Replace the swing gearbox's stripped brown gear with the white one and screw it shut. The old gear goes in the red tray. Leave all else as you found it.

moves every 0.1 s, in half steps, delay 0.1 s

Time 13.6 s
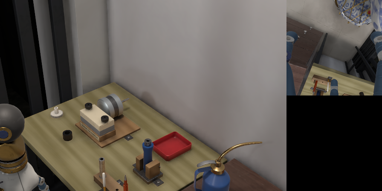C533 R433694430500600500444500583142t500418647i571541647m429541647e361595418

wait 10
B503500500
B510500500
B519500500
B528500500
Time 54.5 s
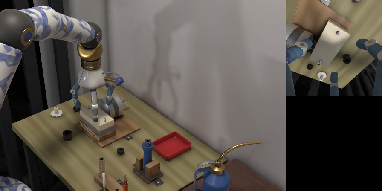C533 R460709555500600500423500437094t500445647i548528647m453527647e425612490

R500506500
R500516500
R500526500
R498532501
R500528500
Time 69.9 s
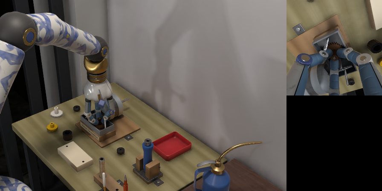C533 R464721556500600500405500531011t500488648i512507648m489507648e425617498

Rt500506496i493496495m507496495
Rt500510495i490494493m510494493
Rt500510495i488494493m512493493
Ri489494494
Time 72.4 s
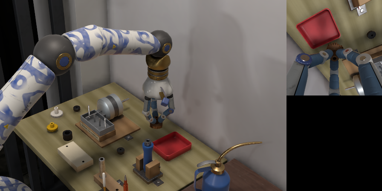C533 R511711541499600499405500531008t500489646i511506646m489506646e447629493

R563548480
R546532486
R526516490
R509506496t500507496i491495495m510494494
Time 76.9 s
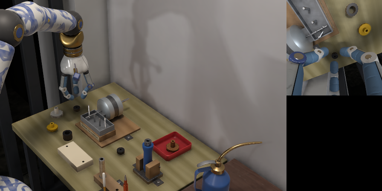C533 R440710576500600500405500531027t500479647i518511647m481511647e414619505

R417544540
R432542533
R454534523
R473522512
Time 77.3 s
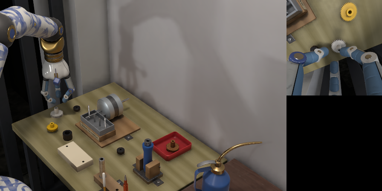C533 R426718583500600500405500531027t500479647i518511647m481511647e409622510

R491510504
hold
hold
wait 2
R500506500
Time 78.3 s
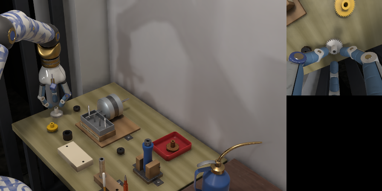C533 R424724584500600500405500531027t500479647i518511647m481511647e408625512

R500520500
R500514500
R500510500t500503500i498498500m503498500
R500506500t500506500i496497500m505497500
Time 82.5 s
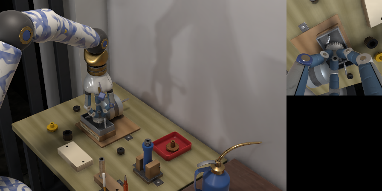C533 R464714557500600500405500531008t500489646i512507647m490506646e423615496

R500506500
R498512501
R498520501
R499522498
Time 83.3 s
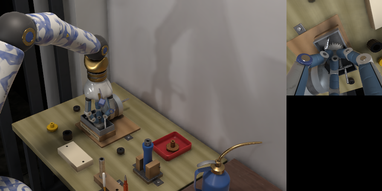C533 R464720557500600500405500531008t500489646i512507647m490506646e425617498

R500506500
hold
hold
Rt501506497i491494494m507497496
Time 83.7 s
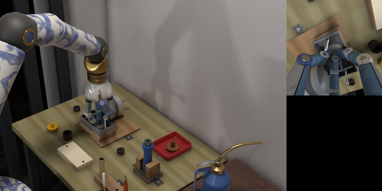C533 R464721557500600500405500531008t500489646i512507646m490506646e425618498

R500498500t500502499i497498498m503499499
Rt500499500i501500500m499500500
Rt500499500i501501500m499501500
Rt500498500i501501500m498501500
R500496500t500498500i502501500m498501500
R500484500t500495500i504502500m496502500
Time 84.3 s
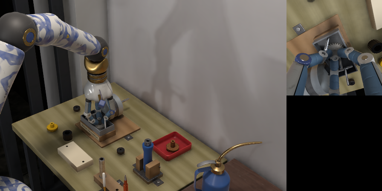C533 R464721557500600500405500531013t500487647i514508647m488507647e425618498

R500470500t500495500i503502500m496502500
R500458500i501501500
R499450498t500498500i501501500m498501500
R494444501t500497500i502501500m497502500
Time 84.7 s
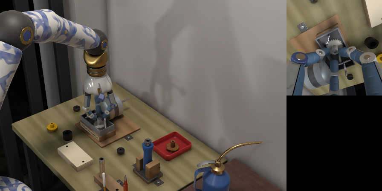C533 R464714557500600500405500531021t500482647i517510647m484509647e424616496

R486440502
R459454506
R431474507
R413502511
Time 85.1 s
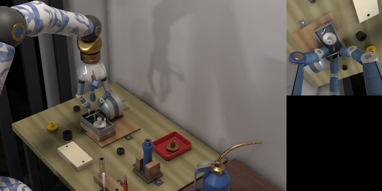C533 R458704557500600500405500531026t500479647i518510647m482511647e420612492

R408526511
R408542511e464496512
R413548511
R419548511
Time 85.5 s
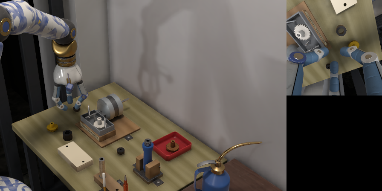C533 R439709560500600500405500531027t500479647i519511647m481511647e412609492

R429546508
R443536506
R462526504
R483512501
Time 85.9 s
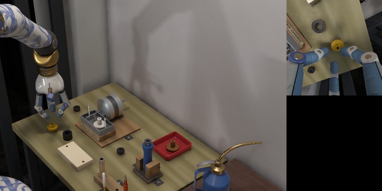C533 R425718561500600500405500531027t500479647i519511647m481511647e408610496

R494504501
hold
hold
R502506499
R502516499
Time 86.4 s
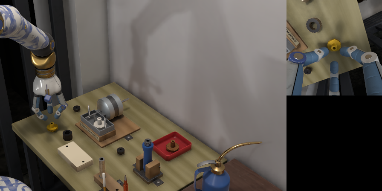C533 R424719562500600500405500531027t500479647i519511647m481511647e407611496

R500526500
R500530500
R500526500
R500520500
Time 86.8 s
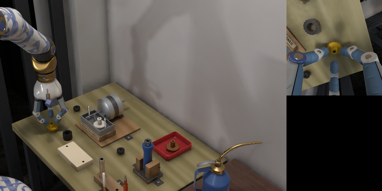C533 R424724562500600500405500531027t500479647i519511647m481511647e408612499

R500514500
R500512500t500503500i497499500m502498500
Rt500505500i495497500m504497500
R500504500t500505500m504497500
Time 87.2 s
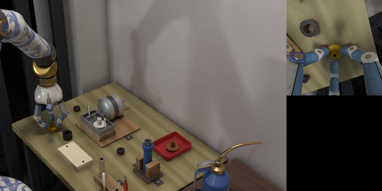C533 R424728562500600500405500531026t500480647i518510647m482511647e408614500

Rt500505500i495497500m505498500
Rt500505500i495497500m505498500
Rt500505500i495497500m505498500
Rt500505500i497498500m505497500
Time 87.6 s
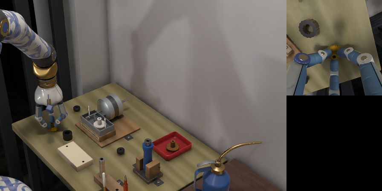C533 R424728562500600500405500531013t500486647i512507647m487508647e408614501

Rt500502499i497498498m503498498
Rt500505497i492495495m507496496
Rt500506496i490494494m508495494
Ri491495495m508495495
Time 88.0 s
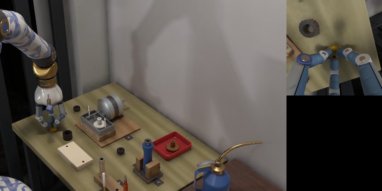C533 R424728562500600500405500531010t500488647i511506647m489507647e408614501

R499496498
R504482498m507496496
R511464499
R529442502
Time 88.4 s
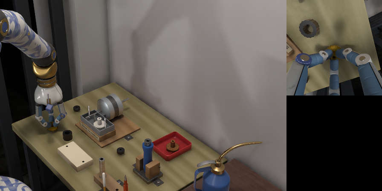C533 R424727562500600500405500531009t500488646i511506647m489506646e408613500

R551426501
R569420502
R578424502t500507497i491495495m509495496
R587432502t500508496i490494494m510494494
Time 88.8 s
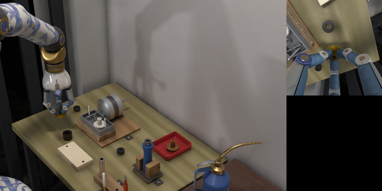C533 R434713562500600500405500531009t500488646i511506647m489506646e411610495

R595446501i489494494m511494494
R590484501e531518515
R578520502t500508496
R549538502i490494495m509494495
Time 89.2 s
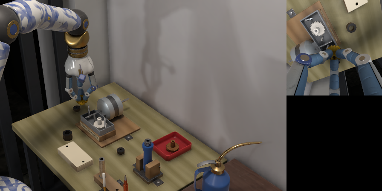C533 R454703562500600500405500531008t500488646i510506646m489506646e419613496

R526538499t500506497i491495496m508495496
R506524499i492496496m507496496
hold
hold
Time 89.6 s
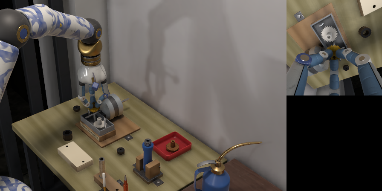C533 R459710562500600500405500531009t500488646i510506647m489506646e421615498

hold
R499504498
R498508496
R498512496
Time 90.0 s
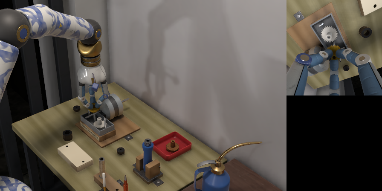C533 R459710562500600500405500531009t500488646i510506647m489507646e421615498

R499514498
R500512500
R500508500
R500504500
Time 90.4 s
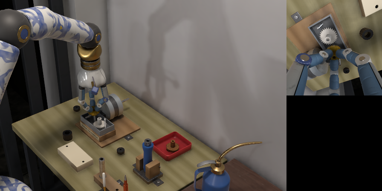C533 R459713562500600500405500531009t500488646i510506647m489507646e421616498

hold
hold
R500500500
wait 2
R500504500
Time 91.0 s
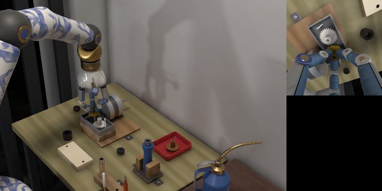C533 R459713562500600500405500531009t500488646i510506647m489507646e422616498

R500512500
R500520500
R500522500
R500518500
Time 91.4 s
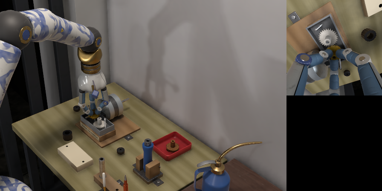C533 R459716562500600500405500531009t500488646i510506647m489507646e422617499

R500516500
R500512500
R500508500
R500504500
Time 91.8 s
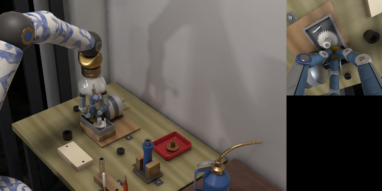C533 R459720562500600500405500531009t500488646i510506647m489507646e423618500

hold
hold
Rt500504498i495496497m506497497
R500498500t500501499i498499499m502499499
Rt500499500i500501500m499500500
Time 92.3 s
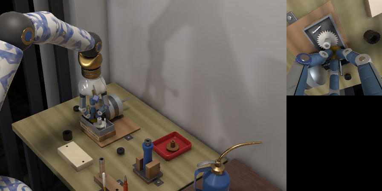C533 R459720562500600500405500531009t500488646i510506647m489507646e423618500

Rt500499500i501501500m499501500
Rt500499500i501501500m498501500
R500496500t500498500i502501500m498501500
R500484500t500496500i505503500m496502500
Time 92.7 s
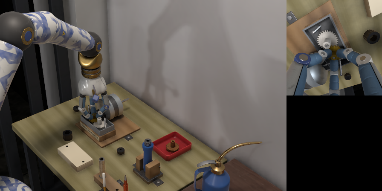C533 R459720562500600500405500531013t500486647i512507647m487507647e423618500

R500468500t500496500i504502500m498502500
R500454500m498501500
R499444498500496500500t500498500i502501500m499501500
R496430491500478500500t500493500i506503500m494503500
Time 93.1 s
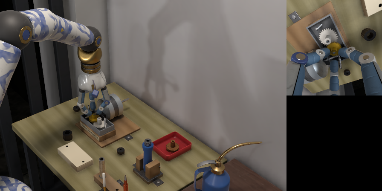C533 R459714562500600500405500531021t500482647i516509647m484509647e422616499

R493426479500462500500t500488500i511506500m489506500
R485444452500452500500t500484500i514508500m486508500
R476474428500450500500t500483500i516509500m484509500
R469510413498450501500t500483500i516509500m484509500
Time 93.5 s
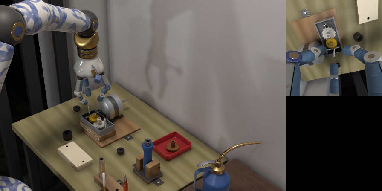C533 R457700557500600501400500508043t500470647i525515647m475514647e419610490

R467538409498450501500t500483500i516509500m484509500
R469556413498452501500t500486500i513507499m487508500
R471562417500452500500m492505500
R473564422500450500500
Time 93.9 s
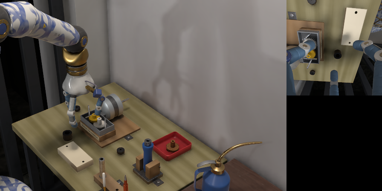C533 R451707539500600500404501472086t500448647i544525647m456525647e416603478

R477562429498452501500t500499500
R481548445498460501500
R488530464500472500500
R494514481500486500500
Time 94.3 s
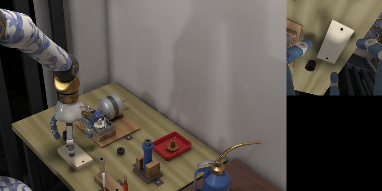C533 R446719525500600500418500442094t500445647i548527646m452527647e415601473

hold
hold
hold
R501508502
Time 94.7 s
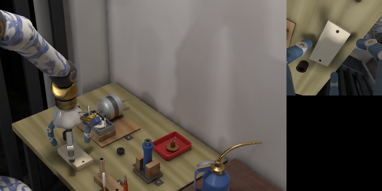C533 R445721522500600500422500437094t500445647i548527646m452527647e415601473

R501516502e502506514
R500526500
R499532498
R502530499
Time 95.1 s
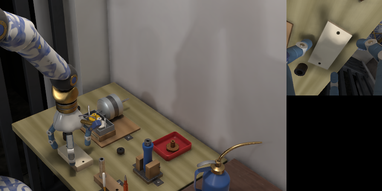C533 R445725522500600500422500437094t500445647i548527646m452527647e416602475

R502522499
R500516500500498500500
R500514500
R501512502
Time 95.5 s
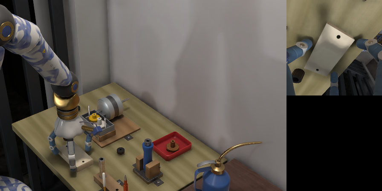C533 R445730522500600500423500437094t500445647i548527646m452527647e419604478

R500508500t500503500i497499500m502499500
R500504500t500509500i492496500m507496500
R500502500t500512500i489494500m510494500
R500502500t500511500i489494500m510494500
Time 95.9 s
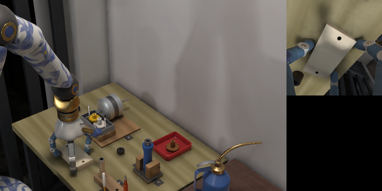C533 R446731522500600500423500437084t500451647i543525646m456525647e420604479

Rt500501500i498499500m502499500
Rt500505499i493495499m507496499
Rt500511497i487491497m513492497
Rt500514497i485490496m515490496
Rt500517497i484488496m514489496
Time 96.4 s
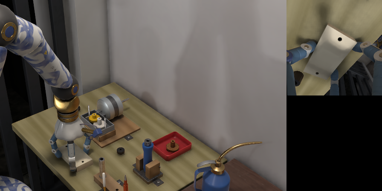C533 R445732522500600500423500437073t500454647i537523646m463522646e420605480

Rt500518497i485487496m512490497
Rt500517497i487487497
Ri487486497m511490497
hold
R500496500
R500480500i488485496m510489497
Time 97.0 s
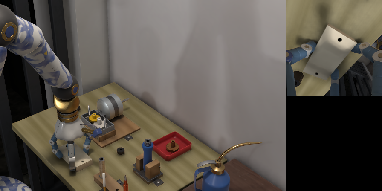C533 R445732522500600500423500437070t500454646i535523646m465522646e420605480

R501460502
R504432509
R510412522i488485496m509488497
R520410544
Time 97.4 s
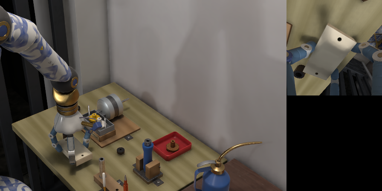C533 R446724523500600500423500437070t500454646i536522646m465521646e416602475

R529422564
R537448582
R540470592
R541494594i489484496m508489498
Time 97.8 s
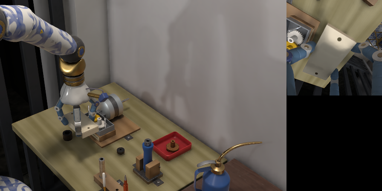C533 R451707535500600500423500437070t500454647i536522646m465521646e416602476

R539508590
R531516567e525538555
R520518544
R509512520i490485496m507488498
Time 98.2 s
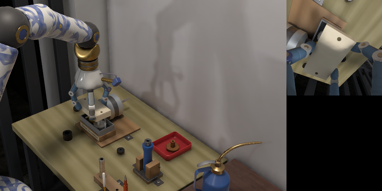C533 R459708553500600499423499437070t500453647i536521646m465521646e424610488

R503504507
hold
hold
R502506499m506488497
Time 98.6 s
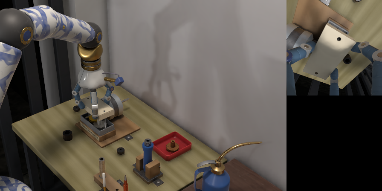C533 R460709556500600500423500437070t500453647i536521646m465520646e425612491

R502514499
R501522497
R499524498
R500520500
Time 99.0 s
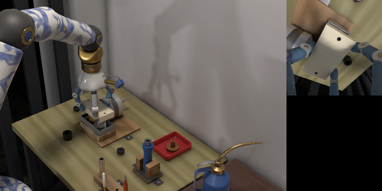C533 R460712555500600500423500437070t500453647i536521646m465520646e425613492

R500516500
R500512500
R500510500
R500506500
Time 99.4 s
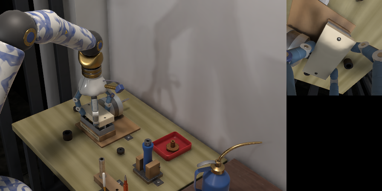C533 R460716555500600500423500437070t500453647i536521646m465520646e426614493

hold
R500500500
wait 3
R500502500
R500506500
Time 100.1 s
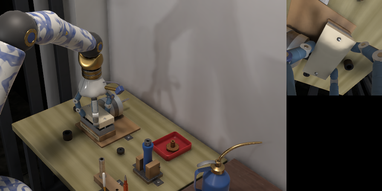C533 R460717555500600500423500437070t500453647i536521646m465520646e426614493

R502510499m505488498
R502510499
R500508500
hold
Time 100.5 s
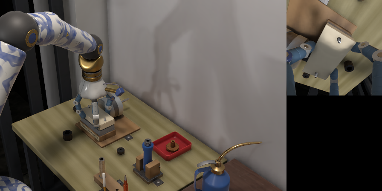C533 R460719555500600500423500436070t500453647i536521646m465520646e427615494

R500502500
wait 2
Rt500509499i495493499m503494499
R500498500t500501500i500500501m501500500
Rt500499500i501500500m499500500
Rt500499500i501500500m498500500
Rt500498500i502500499m497500500
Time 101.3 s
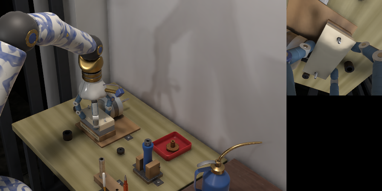C533 R460719555500600500423500437074t500451647i537522647m464521646e427615494

R500496500t500498500i502501500m497501500
R500486500t500493500i509504500m489505500
R500472500t500495500i508504500m489506500
R500458500t500498500i505503500m494504500
R502450499t500504500i496498500m504498500
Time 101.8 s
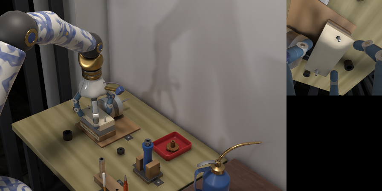C533 R460716555500600500423500437089t500445647i544525647m455525647e426614493

R506440493500498500500t500509500i490495500m510494500
R513432485t500512500i490494500m510494500
R530442464500496500500t500512500i490494500m510494500
R548462445498494501500t500512500i490494500m511494500
